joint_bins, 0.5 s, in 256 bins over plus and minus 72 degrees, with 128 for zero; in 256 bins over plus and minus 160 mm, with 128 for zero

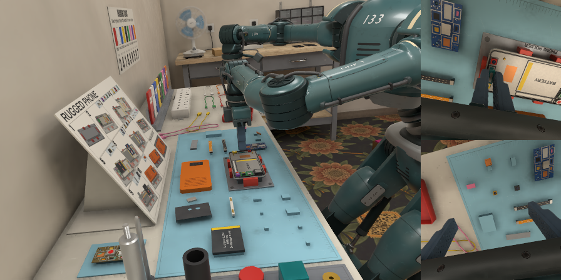R joints 89 66 -84 116 -88 95 -130, 401 -286 133, 0 0 -100, 0 100 0, 110. L joints 76 2 -85 86 76 -94 83, 409 -75 50, 0 0 -100, 0 100 0, 8. Torso joints 305. Base. Camera 497 817 408, 0 -94 -35, -100 3 -9

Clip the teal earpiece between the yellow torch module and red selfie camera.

128 128 128 128 128 128 128 255 127 128 127 127 127 129 128 29 128 128 128 128
